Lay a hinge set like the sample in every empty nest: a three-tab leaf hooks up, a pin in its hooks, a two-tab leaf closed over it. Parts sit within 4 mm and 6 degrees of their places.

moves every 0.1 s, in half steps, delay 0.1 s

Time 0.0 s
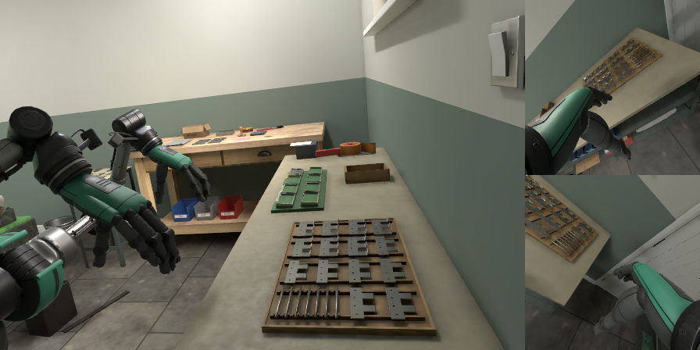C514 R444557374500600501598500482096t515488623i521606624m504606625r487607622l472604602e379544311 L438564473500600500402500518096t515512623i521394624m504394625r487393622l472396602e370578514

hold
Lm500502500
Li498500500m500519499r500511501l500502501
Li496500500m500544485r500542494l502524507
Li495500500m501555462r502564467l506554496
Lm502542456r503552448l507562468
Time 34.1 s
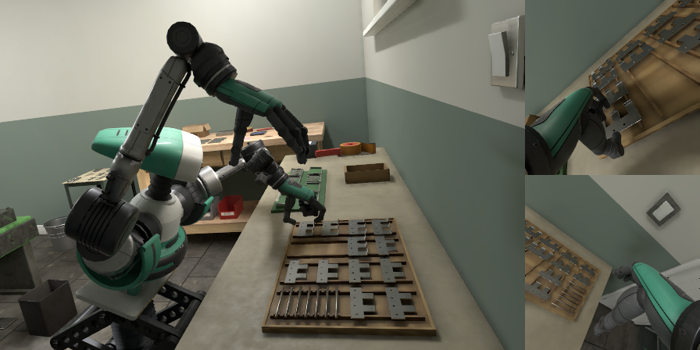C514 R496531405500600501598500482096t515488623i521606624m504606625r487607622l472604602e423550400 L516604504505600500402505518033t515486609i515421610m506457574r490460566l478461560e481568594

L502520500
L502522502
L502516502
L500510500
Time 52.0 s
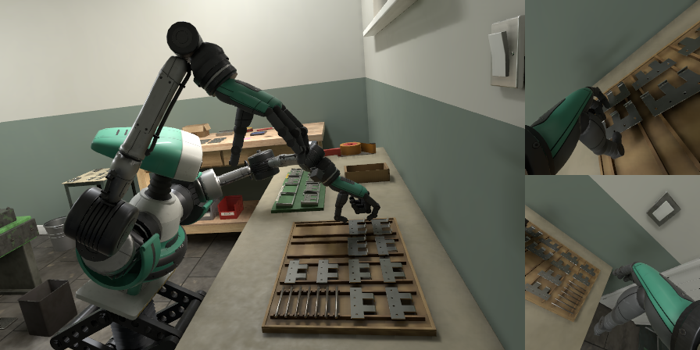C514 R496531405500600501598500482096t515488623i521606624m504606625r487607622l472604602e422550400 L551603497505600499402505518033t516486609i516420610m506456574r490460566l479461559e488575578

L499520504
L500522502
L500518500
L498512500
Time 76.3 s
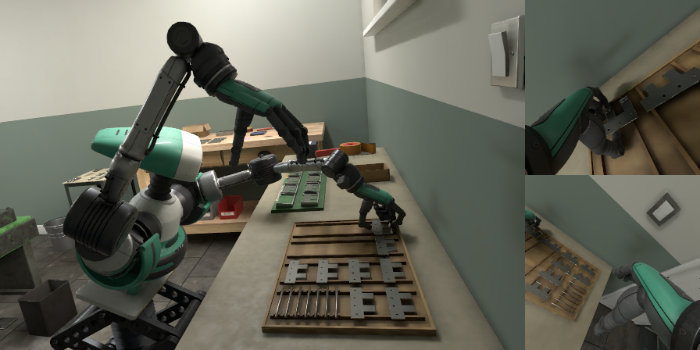C514 R496531405500600501598500482096t515488623i521606624m504606625r487607622l472604602e422550400 L567609493505600499402505518030t516485608i516422608m506457574r490460566l478461560e489577566

Lt500497499i500505500
Li500501500
Lt500497500i501503499m500500498r500500498l501500498
Lt500496499m500500497r500500497
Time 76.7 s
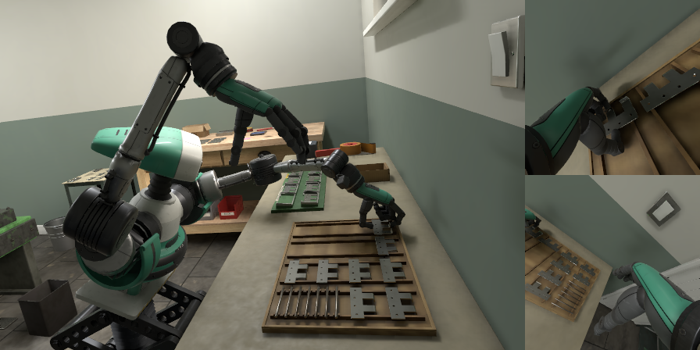C514 R496531405500600501598500482096t515488623i521606624m504606625r487607622l472604602e422550400 L567609493505600499402505518027t516482607i516424608m506457574r490460566l478461560e489577566

L500494500t500495499i500504498m500500497l501500497
L500486500m500500497r500500497l501500497
L498474502i500504499m500500497r500500497
L493464507m500500497l500500498
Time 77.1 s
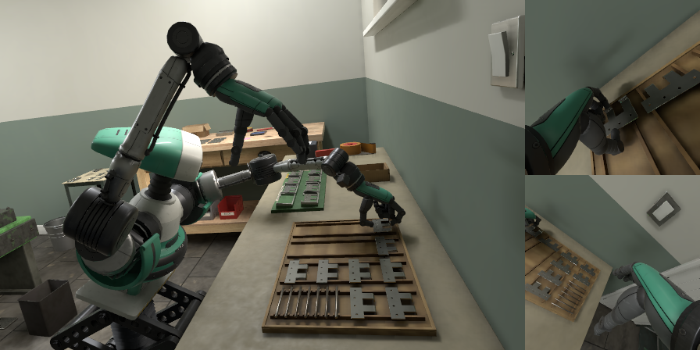C514 R496531405500600501598500482096t515488623i521606624m504606625r487607622l472604602e422550400 L567606493505600499402505519025t516481606i516425607m506457570r490460562l479461556e489576566

L481462524t501496499m500500497r500500497l500499498
L468464542
L452474562m500500497r500499498l500499498
L440484577500500502500e481494598
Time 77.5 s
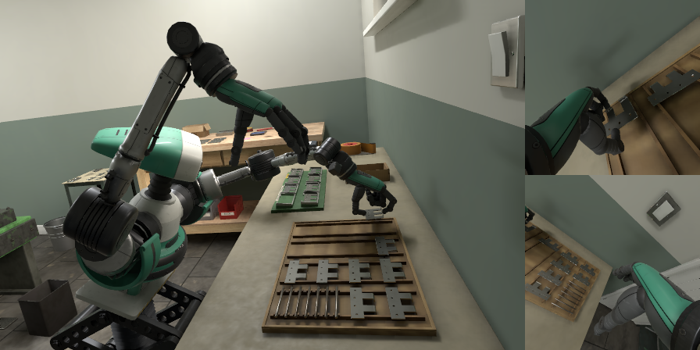C514 R496531405500600501598500482096t515488623i521606624m504606625r487607622l472604602e422550400 L560599501506600499402506518025t517481606i516425607m506457566r490460559l479460553e488573576

L435494584e472498605
L435498584499500504500m500499499r500499499l500499499e467504601
L433500584e461510596
L433500584499500504500e456512591
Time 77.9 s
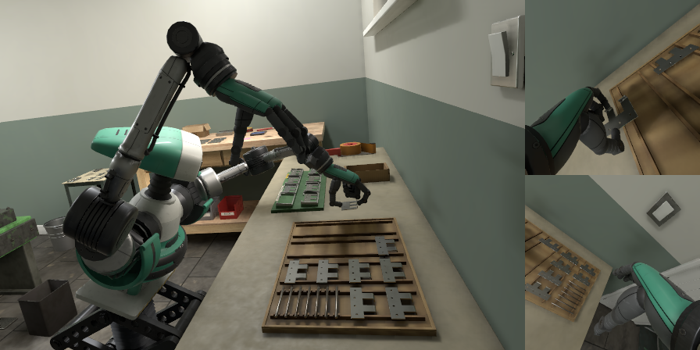C514 R496532405500600501598500482096t515488623i521606624m504606625r487607622l472604602e422550400 L546599519505600498402505518025t517481606i516425607m506456564r490459558l478459552e481574598

L435498584e451510584
L435500584
L433498584499500504500
L433498584
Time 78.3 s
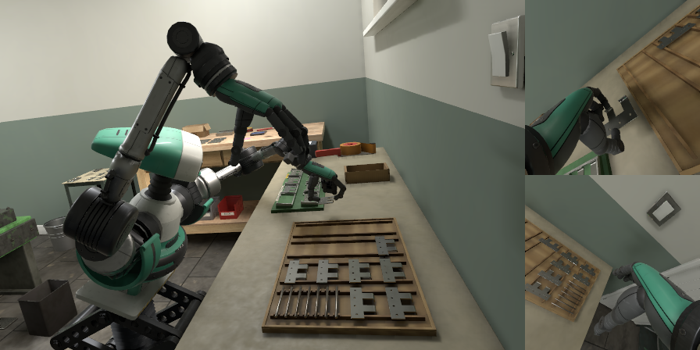C514 R496531405500600501598500482096t515488623i521606624m504606625r487607622l472604602e422550400 L534599534504600498402505518025t517481606i516425607m506456564r490459558l478459552e472576611

L435498584
L435500584499500504500
L435500584
L435500582
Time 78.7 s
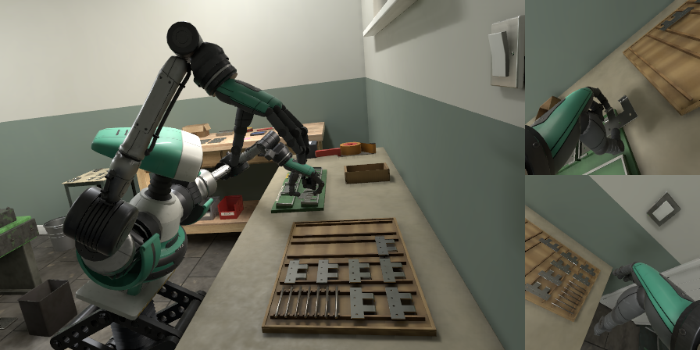C514 R496531405500600501598500482096t515488623i521606624m504606625r487607622l472604602e422550400 L520598551503600497402504518025t517481606i516425607m506456564r490459558l478459552e457581626

L442504573
L449508564
L461512551499498504500
L471514539
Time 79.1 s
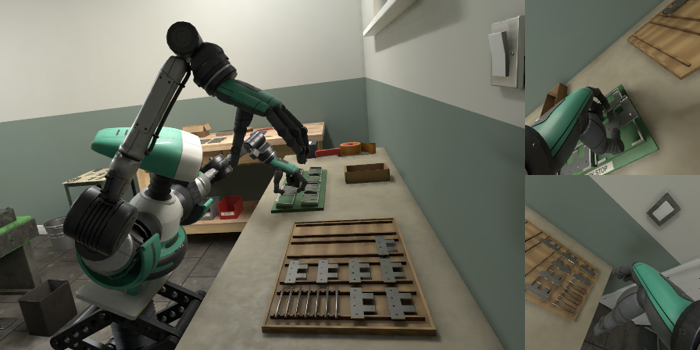C514 R496531405500600501598500482096t515488623i521606624m504606625r487607622l472604602e422550400 L508600566503600497402503518025t517481606i516425607m506456564r490459558l478459552e438586635

L481512526
L486508516
L493504507
hold
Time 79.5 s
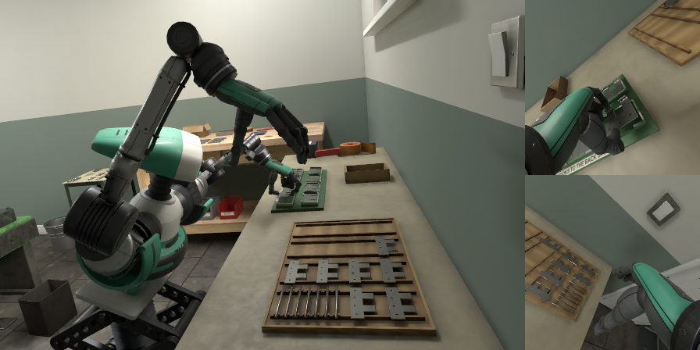C514 R496531405500600501598500482096t515488623i521606624m504606625r487607622l472604602e422550400 L504602571501600496401502517025t517481606i516425607m506456564r490459558l478459552e428588637

hold
L500500500
hold
L500500500
L500500500
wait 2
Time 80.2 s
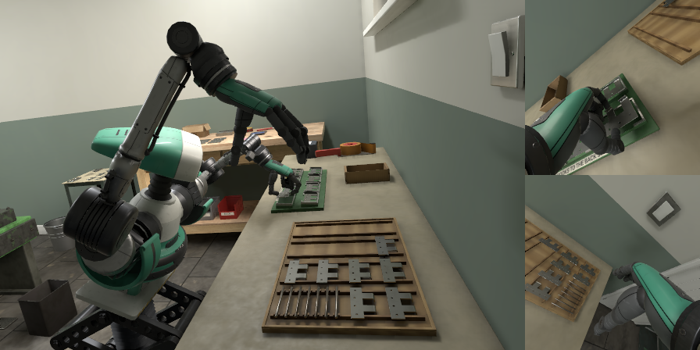C514 R496531405500600501598500482096t515488623i521606624m504606625r487607622l472604602e422550400 L504603571501600496401502517025t517481606i516425607m506456564r490459558l478459552e428588637

L502500500514500498500
L504500501527500495500
L502506498521500497500
L500510498
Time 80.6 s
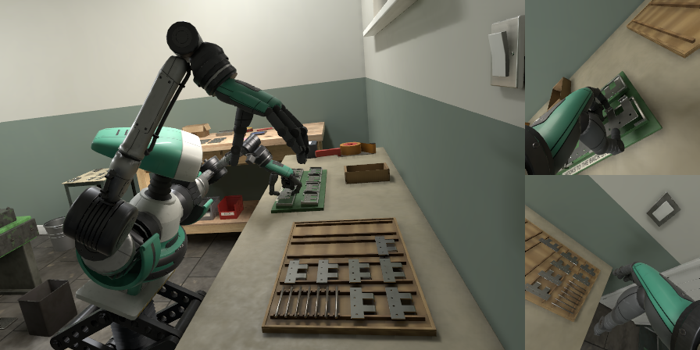C514 R496531405500600501598500482096t515488623i521606624m504606625r487607622l472604602e422550400 L505603572503600509401501517025t517481606i516425607m506456564r490459558l478459552e433587636

L498512500502500500500
L500510502
L500508500
L500506500
